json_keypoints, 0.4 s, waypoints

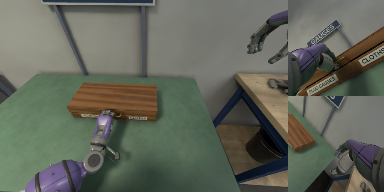R 450 -326 410, 0 1 -100, 95 32 0, 46, tips 15 16 124, 21 78 125, 4 78 125, -12 77 122. L 441 179 68, 82 -1 -57, -57 0 -82, 0, tips 15 -45 122, 21 -54 125, 4 -49 124, -12 -54 121. Base. Head 3 46. Camera 106 4 569, 70 3 -72, 5 -100 0
{"right": {"points": [449.4, -326.8, 529.8, 418.2, -336.4, 409.6, 481.3, -315.5, 409.9], "thumb": [15.1, 16.1, 124.1], "index": [20.8, 77.8, 125.1], "middle": [3.8, 77.5, 125.1], "ring": [-12.1, 77.4, 121.8]}, "left": {"points": [342.3, 180.3, 135.8, 435.4, 179.1, 59.4, 446.8, 179.1, 75.9], "thumb": [15.2, -45.3, 122.3], "index": [21.0, -53.6, 125.0], "middle": [3.8, -49.0, 124.0], "ring": [-12.2, -53.9, 120.9]}, "base": [0.0, 0.0, 0.000], "head": [0.050, 0.798]}

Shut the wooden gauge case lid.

{"right": {"points": [449.1, -326.8, 529.9, 417.7, -336.6, 409.7, 481.2, -315.5, 410.0], "thumb": [14.6, 15.3, 123.9], "index": [21.0, 78.0, 125.3], "middle": [4.1, 77.3, 125.3], "ring": [-12.6, 77.9, 122.6]}, "left": {"points": [340.0, 180.0, 131.2, 432.7, 179.0, 54.4, 444.1, 179.1, 70.8], "thumb": [17.6, -59.9, 115.5], "index": [20.0, -43.1, 120.6], "middle": [4.7, -45.1, 121.9], "ring": [-12.4, -52.6, 120.2]}, "base": [-0.1, 0.1, 0.000], "head": [0.051, 0.799]}
